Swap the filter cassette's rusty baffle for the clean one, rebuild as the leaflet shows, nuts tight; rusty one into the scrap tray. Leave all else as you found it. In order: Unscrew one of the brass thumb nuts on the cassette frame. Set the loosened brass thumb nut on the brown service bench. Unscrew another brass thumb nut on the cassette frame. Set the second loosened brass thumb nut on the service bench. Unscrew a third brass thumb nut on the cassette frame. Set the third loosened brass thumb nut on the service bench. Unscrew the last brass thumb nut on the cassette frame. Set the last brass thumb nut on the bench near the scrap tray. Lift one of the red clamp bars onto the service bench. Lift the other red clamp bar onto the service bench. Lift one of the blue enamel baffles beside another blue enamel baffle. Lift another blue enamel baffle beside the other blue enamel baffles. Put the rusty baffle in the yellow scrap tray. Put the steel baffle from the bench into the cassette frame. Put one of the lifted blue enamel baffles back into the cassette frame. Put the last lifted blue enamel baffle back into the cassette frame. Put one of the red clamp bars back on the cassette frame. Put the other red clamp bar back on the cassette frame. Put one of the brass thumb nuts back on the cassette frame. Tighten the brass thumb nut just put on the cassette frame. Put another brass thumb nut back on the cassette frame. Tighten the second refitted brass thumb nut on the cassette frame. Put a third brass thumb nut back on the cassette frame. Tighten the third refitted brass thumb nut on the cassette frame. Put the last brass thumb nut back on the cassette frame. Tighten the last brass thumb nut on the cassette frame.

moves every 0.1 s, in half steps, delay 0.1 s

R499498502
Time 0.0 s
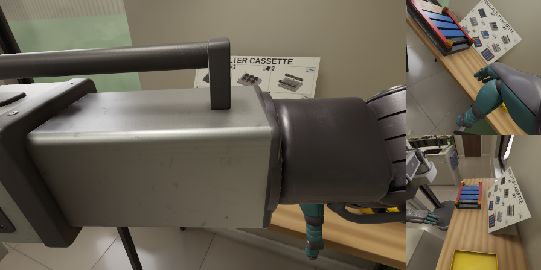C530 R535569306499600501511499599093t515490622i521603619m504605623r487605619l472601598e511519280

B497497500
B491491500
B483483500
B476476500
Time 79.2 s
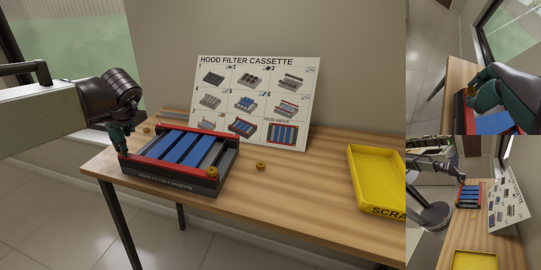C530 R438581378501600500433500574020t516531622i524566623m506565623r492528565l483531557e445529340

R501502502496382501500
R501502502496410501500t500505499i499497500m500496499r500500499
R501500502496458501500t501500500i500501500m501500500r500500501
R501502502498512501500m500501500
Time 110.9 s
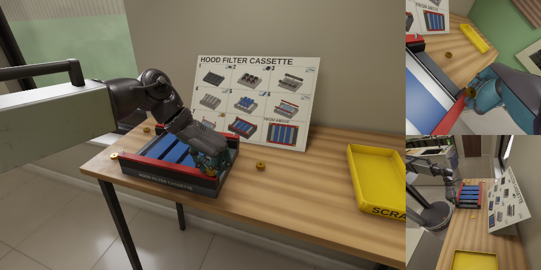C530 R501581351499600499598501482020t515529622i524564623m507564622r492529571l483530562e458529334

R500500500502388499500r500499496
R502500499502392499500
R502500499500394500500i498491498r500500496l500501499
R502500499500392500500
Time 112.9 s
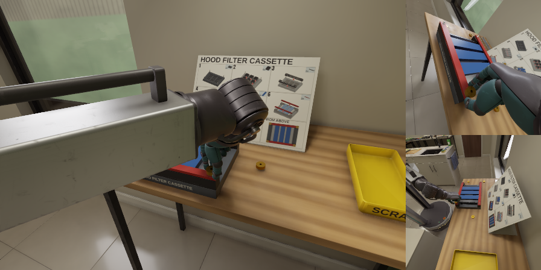C530 R502581351499600499480501598029t515525622i524570623m507569622r492528565l483531556e493529313

R498498501501606498500i500501500m500501500r500499505l500499506
R496498501501606498500r499502509l499500510
R497498503501604498500l500500508
R497500503501604498500r500501504l500501507
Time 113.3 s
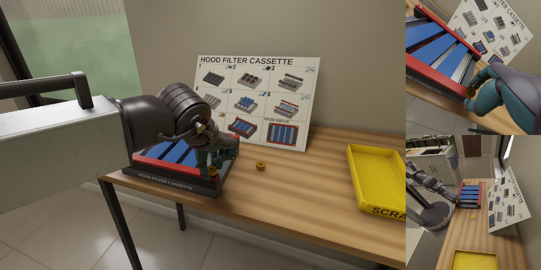C530 R502581351499600499557501582032t515524622i523572623m507571622r492529572l482531563e472528310

R497500505501604498500m500501500r500501503l500501506
R499498504501604498500r500501503
R499498504499606498500l500501502
R499500504499606498500l500501502
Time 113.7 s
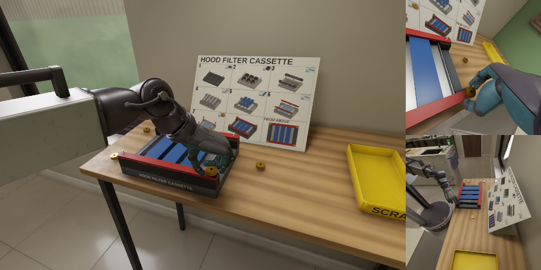C530 R501581351499600500596501528033t515524622i523572623m507571622r492531577l482531569e459529322

R501500504499606498500l500501501
R501500504500606500500
R501500502498608501500t500501500i500499500
R499500502498606501500t500504500i500495500m500496500
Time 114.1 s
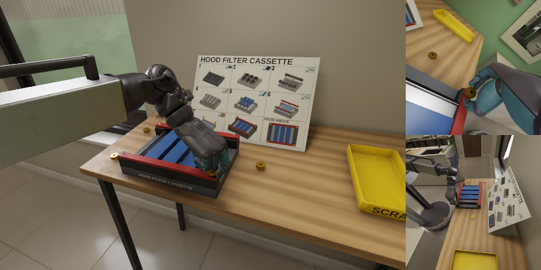C530 R501581351500600501581501441033t515524622i523572623m507572622r491531578l482532570e460529342

R499500504498602501500t500505500m500493500
R501500502498570501500i500495500
R501498502498528501500t500504500i500495500
Rt500499500
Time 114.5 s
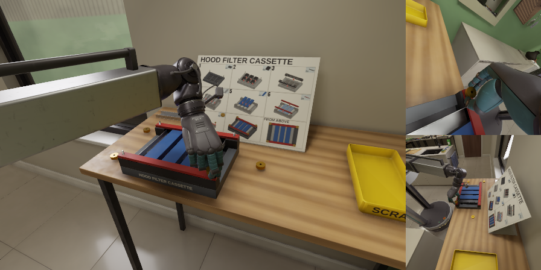C530 R501581351501600500535500406024t515528622i523567623m507566623r491531578l482532570e472529357

Rt500504499i500498500r500500499l501500500
R501500502499496502500t501508497i499496499m499497499r500499496l501499496
R501500502501460502500l502499496
R500500500500414500500t501509498i499494499m500495499r500499496l502499496
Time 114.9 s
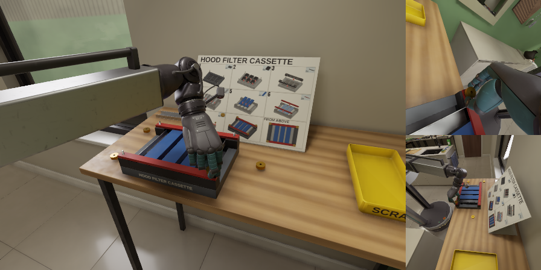C530 R501581351500600500533500406022t515529622i524565623m506565623r492531577l482532569e473529357

R500498500499390498500t501509498r500499496l502500496
R500498500499384498500t500510497i500493498r500499496l501499496
R500500500499382498500t500512496i499492498m500495498r500499496l501499496
R500500500499384498500r500499496l500499496
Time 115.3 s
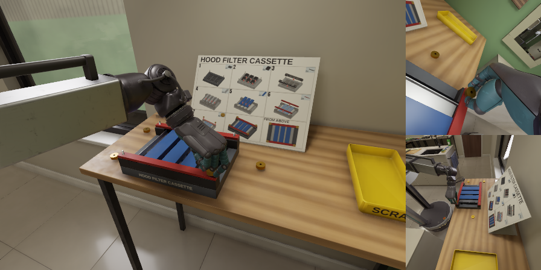C530 R501581351499600500593501464020t515529622i524565623m506564623r492529572l484531563e460529342

R500500500502386499500r500499496
R500500500502388499500t500511497r500499496l500500498
R500500500502392499500r500499496l500501498
R500500500502394499500
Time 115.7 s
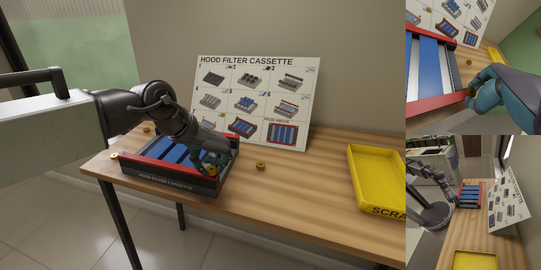C530 R501581351499600499588501548020t515530621i523565623m506564623r492528568l483530559e460528320

R502500501500392500500m500494498r500500497l500501499
R502500501500388500500
R502500501501386502500
R501502502501384502500r500501497l501500500
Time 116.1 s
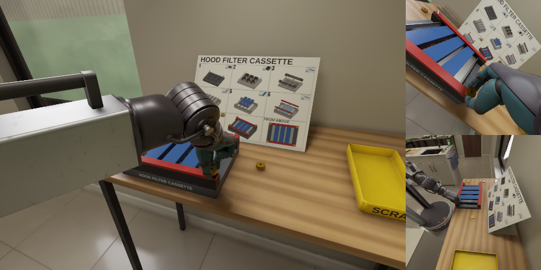C530 R501581351501600499533501594020t515530622i523565623m506564622r492528566l483531557e475528310

R501502502501382502500
R501500502499382504500
R501502502499384504500
R499502502499382502500
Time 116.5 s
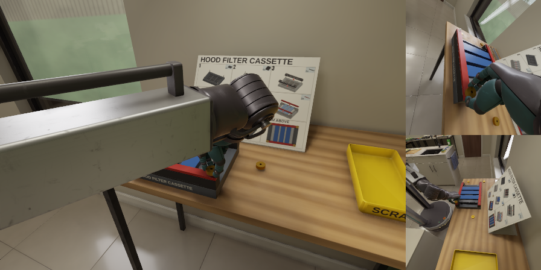C530 R502580351501600500438500579020t515530622i523565623m507564622r492529564l483531556e498528316

R499498502497410503500
R501494504497458503500
R501492502
hold
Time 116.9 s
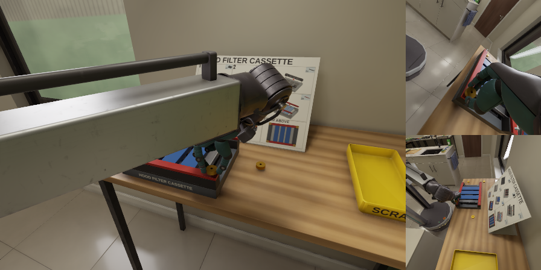C530 R502580351500600500407500537020t515530622i523565623m507564623r492529564l483531556e508528330

hold
R499500502500500500500
hold
R501492502
R500478500500504500500
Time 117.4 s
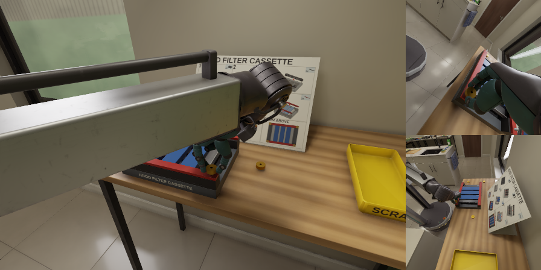C530 R502579351500600500407500537020t515530622i523565623m507564623r492529564l483531556e508528330

R506472498500510500500
R521474494500520500500
R546482486500534500500
R576492474500544500500
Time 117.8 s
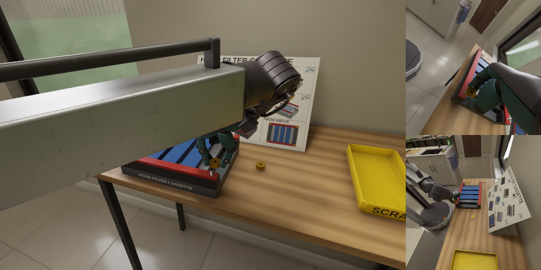C530 R505574350500600500412500548020t515530622i523565623m507564623r492529564l483531556e510523328

R600498465500554500500
R618500460500564500500
R627500458500568500500
R625500458501568498500
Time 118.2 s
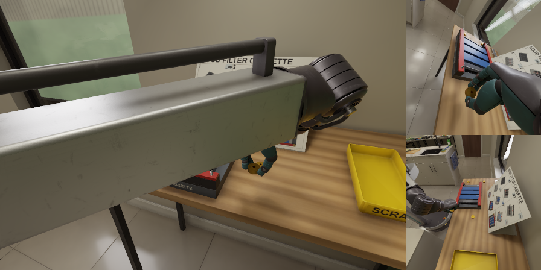C530 R529574342499600500441499581020t515530622i523565623m507564623r492529564l483531556e524523313

R612504464501566498500
R591510469499562498500
R565528479499556498500
R538554488499548496500
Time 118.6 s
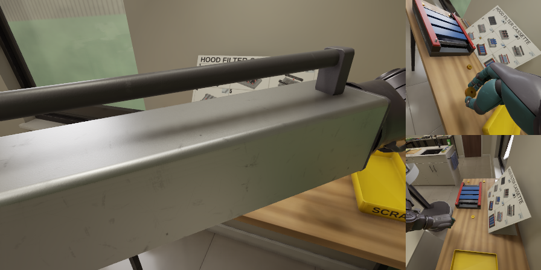C530 R550575334498600500481499598020t515530622i523565623m507564623r492529564l483531556e536524299

R515578496499544496500
R504592501499546498500t502511497
R497582503499540498500
R495556503499522498500
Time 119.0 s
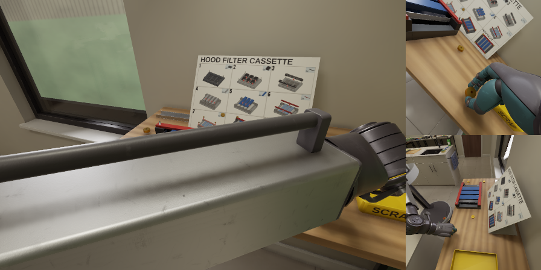C530 R556591332499600500518500598020t515530622i523565623m507564623r492529564l483531556e532537295

R495530503499508498500t501506498i500496499m500497499r500500499
R497512503t499500500i500501500m500501500r500500501
Rr499500500
Rt500499500m500501500r500500499
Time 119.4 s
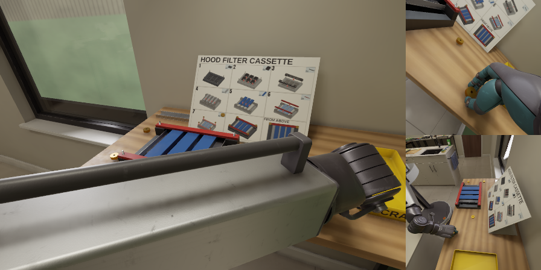C530 R555598332500600500528500596022t515529622i524566623m507565623r492529565l484531557e528544296

Rt500499500i500501500m500501500r500500499
Rt500499500m500502500
Rt500495500i500505500m500505500r500501500l500500501
Rt500494500i500506500m500507500r500500504l499500502
Rr499501509l499500508
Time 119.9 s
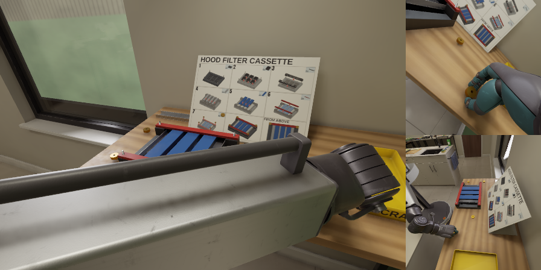C530 R555599332500600500528500596026t514527622i524568623m507568623r493529565l483531557e528544296

Rr499501508l500499508
R499492502r499502508l500501509
R499480502t501500500r500501503l500501504
R499458502502500499500t501503500i500499500m500499500r500501503l499502506
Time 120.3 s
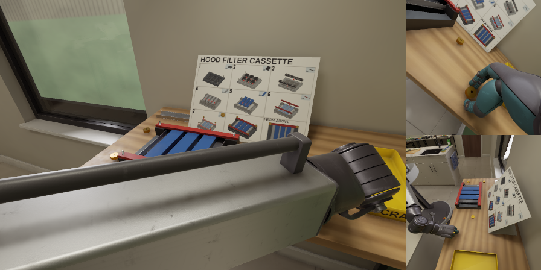C530 R555599332500600500528500596036t514522622i524573623m507573623r492530573l483530564e528544296

R498434501504502499500t501508499i500496500m500497500r500501500l500501503
R494420502504504499500t500501500i500499500m499500500r500501502l500501503
R489418505m500499500
R472434512504502499500i500501500
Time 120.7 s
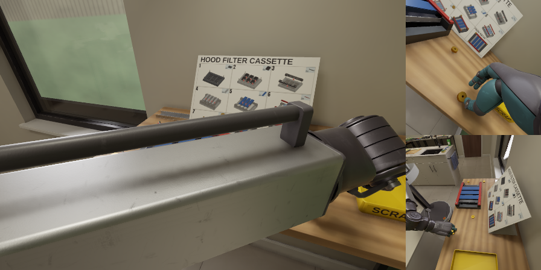C530 R555585332500600502529498596030t515526622i524570623m506571623r492531577l482532569e527533295

R449458520504504499500
R425478530504504499500
R403494538504502499500
R385500543506502498500
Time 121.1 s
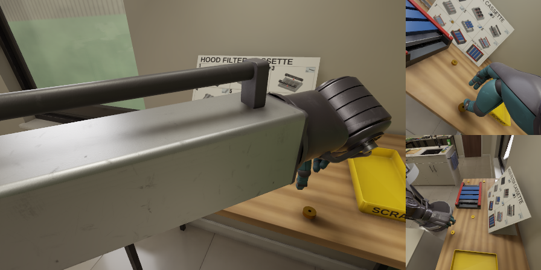C530 R545575336501600505532495595033t515523622i524571623m507571623r492532578l482532570e516525297

R379500545506504498500
R376500548506504498500
R376500548506504498500
R376500548506504498500
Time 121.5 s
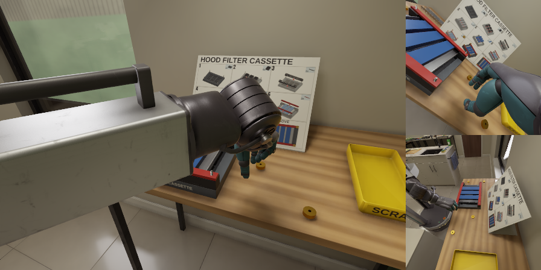C530 R518574346503600509534491594033t515523622i524571623m507571623r492532578l482532570e489526303

R376500548506504498500
R376500548506504498500
R378502547506504498500
R391502541
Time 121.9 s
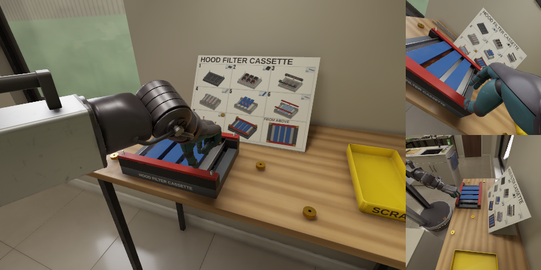C530 R491574357506599513537486592033t515523622i524571623m507571623r492532578l482532570e462527308

R412500534504502501500
R440506524
R468516513502500499500
R487516506
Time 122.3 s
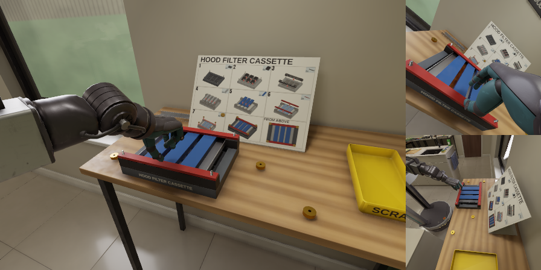C530 R471575365507599515539483591033t515523622i524571623m507571623r492532578l482532570e444528312

R497508503
hold
hold
hold
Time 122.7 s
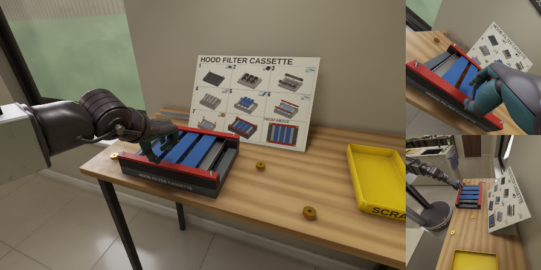C530 R470577365507598516539483591033t515523622i524571623m507571623r492532578l482532570e442530313

R500512500
R500524500
R501528502
R501530502t500502500i500498500m500499500
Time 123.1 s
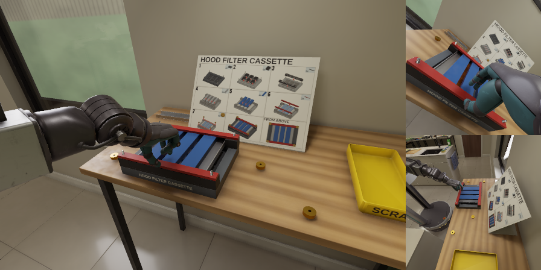C530 R470580365507598516539483591033t515523622i524571623m507571623r492532578l482532570e442532312

R500528500t500506500i500495500m500495500
R500520500t500509500i500495500m500492500
R501510502t500505500i500494500m500496500
Rt500499500i500494500m500495500
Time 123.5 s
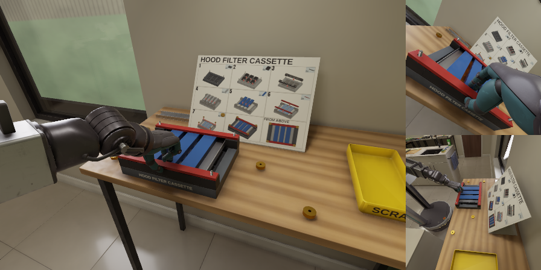C530 R470585365507598516539482590025t515528622i524567623m507568623r492532578l482532570e443537312

Rm500494500
hold
Rt500505499m499498499
Rt501513496i499495499m499495497r500499496l501500498
Rt502519494i499492498m499491496l501499496
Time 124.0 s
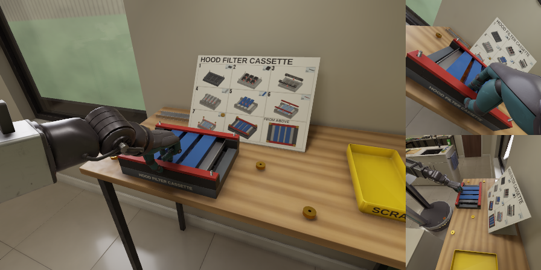C530 R470585365507598517539482590023t515526622i524562623m507566624r492532578l482532570e443536312

Rt502519494i499491498r500499496
Ri499490497r500499496l501499496
R501500502t502518494m500495499r500499496l501500496
R501496502r500499496
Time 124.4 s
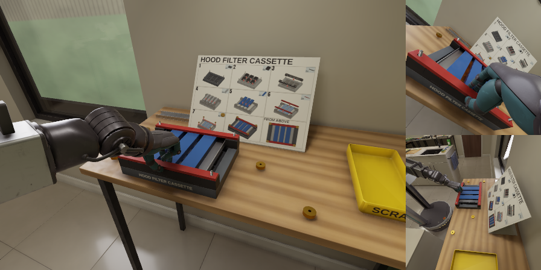C530 R470585365507598516539482590018t515529622i524561623m506563621r492531574l483531566e443537312

R501490502r500499496l501500496
R499486502r500499496l501500496
hold
R501496502r500499496l500500497
